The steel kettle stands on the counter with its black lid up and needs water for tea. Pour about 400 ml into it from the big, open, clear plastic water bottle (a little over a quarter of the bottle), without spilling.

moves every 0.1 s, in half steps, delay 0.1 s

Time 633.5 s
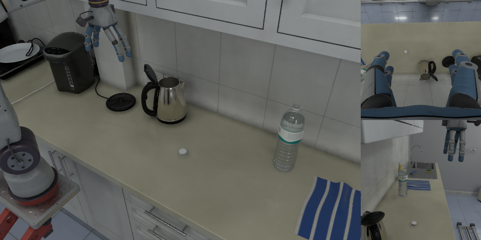C537 R436614491501600500417501555126t518426647i518574647m482574647r482426647e356576448

hold
R504504500502502498500
R512510499502504496500
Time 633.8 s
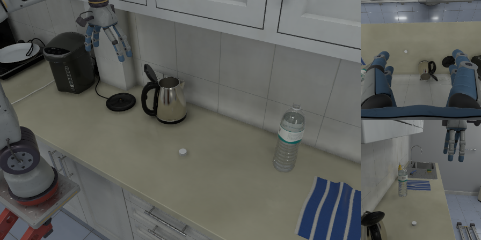C537 R436614491501600500417501555126t518426647i518574647m482574647r482426647e356576448

R526522495505508489500
R542534494508512483500
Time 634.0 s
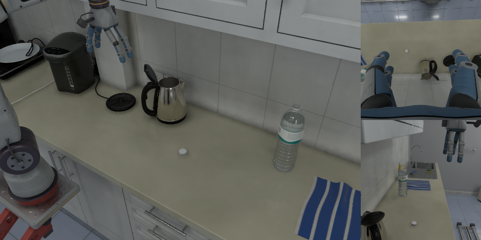C537 R438615491503600501418502557126t518426647i518574647m482574647r482426647e356576448

R557548490512518477500
R569560491511520473500
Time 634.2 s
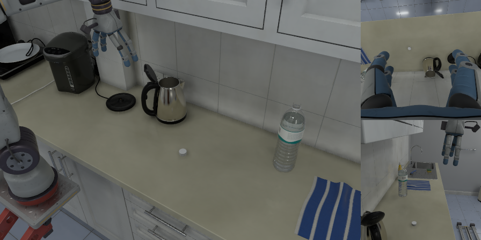C537 R441618490508600503420504560126t518426647i518574647m482574647r482426647e355576448

R577568488513522469500
R579572488515522468500
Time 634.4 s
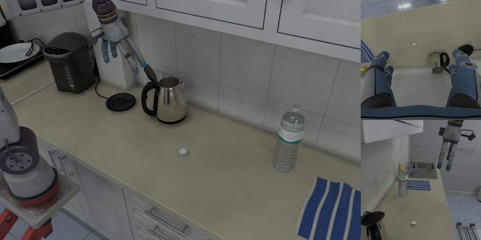C537 R450626489519598507426510567126t518426647i518574647m482574647r482426647e354576447

R583574485515520468500
R583578485515520466500
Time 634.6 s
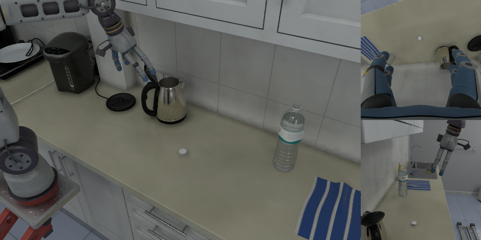C537 R459633488530595511433513573126t518426647i518574647m482574647r482426647e353576447

R583578485515518466500
R583580483515518468500
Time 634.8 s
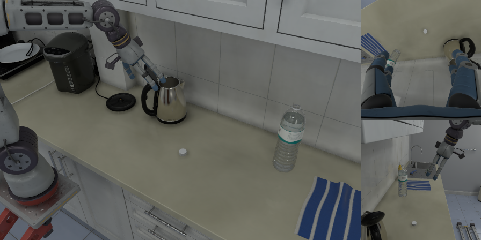C537 R467640487542590513439517578126t518426647i518574647m482574647r482426647e354576447

R585580485515516468500
R583580485515516468500
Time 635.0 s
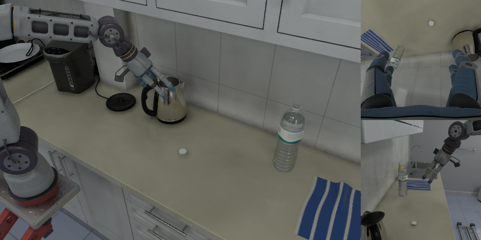C537 R476648485551585514446519582126t518426647i518574647m482574647r482426647e356576448

R583582485515514470500
R585582485515514470500
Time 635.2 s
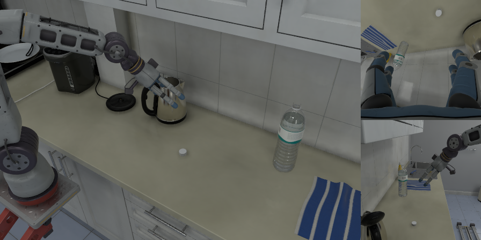C537 R485656484561578516452520586126t518426647i518574647m482574647r482426647e361576449

R585582485515514470500
R585580485515512470500
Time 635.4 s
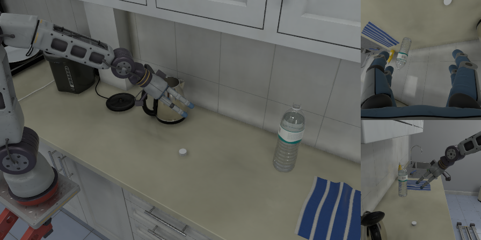C537 R491662483567573516457520588126t518426647i518574647m482574647r482426647e368577451

R585582487515510472500
R587580485515510472500
